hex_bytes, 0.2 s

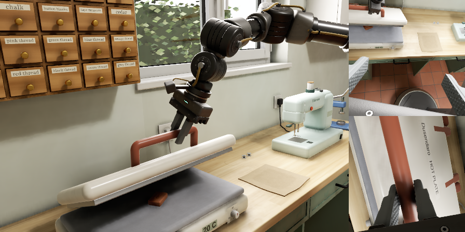R -7 232 737, -44 89 10, -59 -37 72, 22. L 346 -61 431, -27 66 70, 92 -3 38, 110. Camera 521, -1 23 97, 100 5 0

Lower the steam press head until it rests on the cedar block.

7AC66C90E8927F9828E44800800800800800800000
